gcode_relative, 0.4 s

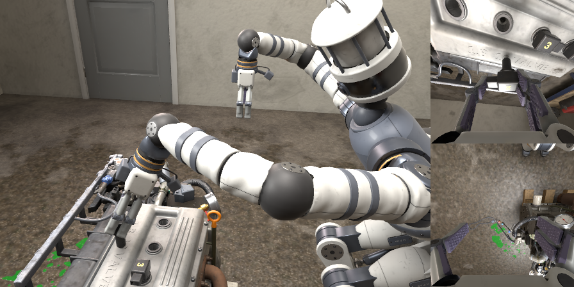R 440 -301 711, 0 0 -100, 0 100 0, 120. L 678 239 663, 45 14 -88, -29 96 0, 54. Camera 397 816 1167, 11 -88 -46, -99 -13 1

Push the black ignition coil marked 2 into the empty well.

T1 G91 G1 X0.0 Y0.0 Z0.0 A0.0 B0.0 C0.0 S120.0
T2 G91 G1 X-56.1 Y-24.5 Z-1.5 A0.1 B-0.1 C-13.9 S42.1
